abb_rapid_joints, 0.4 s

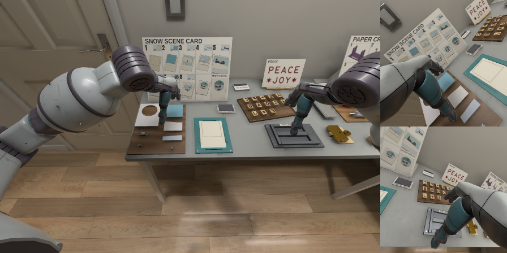R joints 77 53 -45 125 -136 90 -127, 680 -217 156, 0 0 -100, 100 0 0, 119, tips 21 -14 152, 30 130 154, 6 130 155. L joints 63 54 -33 133 41 -93 52, 619 229 131, -1 0 -100, -100 1 1, 119, tips 21 14 152, 34 -129 154, 9 -130 154. Torso joints 428. Base. Head 17 51. Camera 213 22 556, 61 18 -77, 29 -96 0
T_ROB_R: MoveAbsJ [77.1,52.9,-44.8,124.7,-135.5,90.4,-126.5], vmax, fine, tool0;
T_ROB_R: g_MoveTo 119.0;
T_ROB_R: Set_thumb [21.3,-13.5,151.9];
T_ROB_R: Set_index [30.0,129.6,153.6];
T_ROB_R: Set_middle [5.7,130.2,154.5];
T_ROB_L: MoveAbsJ [62.8,53.6,-33.2,132.8,41.2,-93.1,51.6], vmax, fine, tool0;
T_ROB_L: g_MoveTo 119.0;
T_ROB_L: Set_thumb [21.4,13.7,151.9];
T_ROB_L: Set_index [33.8,-129.3,153.7];
T_ROB_L: Set_middle [8.9,-130.1,154.5];
Set_torso [428.0];
Set_base [0.0,0.0,0.0];
Set_head [16.7,50.6];

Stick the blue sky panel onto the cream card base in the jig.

T_ROB_L: MoveAbsJ [61.9,55.4,-32.6,129.7,46.2,-84.9,41.3], vmax, fine, tool0;
T_ROB_L: g_MoveTo 105.9;
T_ROB_L: Set_thumb [21.5,4.7,153.0];
T_ROB_L: Set_index [33.7,-117.3,154.8];
T_ROB_L: Set_middle [8.9,-120.4,154.4];
Set_base [-0.1,-0.1,0.0];
